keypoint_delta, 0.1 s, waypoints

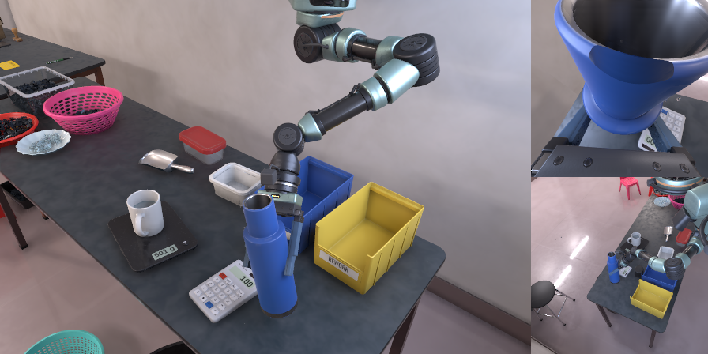R 9 569 528, -17 70 -70, -90 19 40, 73. Camera 737, 0 57 82, 100 -1 0

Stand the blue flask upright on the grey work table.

R535505472489513511499490492
